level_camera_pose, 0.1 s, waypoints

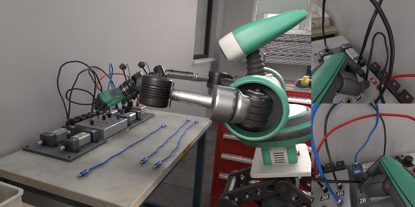R -140 286 1326, -49 79 -37, -60 0 80, 0, tips 14 41 125, 16 55 127, 6 45 63, -10 43 56, -22 42 51. L -238 288 1186, -51 72 47, 68 1 73, 0, tips 16 -38 125, 16 -56 127, 6 -43 70, -10 -41 62, -21 -40 56. Base. Camera 413, 1 21 98, 100 -5 0
R465571581451579463440500580000t500500500i500500500m500500500r500500500l500500500 L441572546449572547568501573000t500500500i500500500m500500500r500500500l500500500 B500500500

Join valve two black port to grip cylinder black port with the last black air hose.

R465572582451579463440500580001t502515494i503480492l501499501 L441573546449572547568501573001t500491497i502511497m500500499
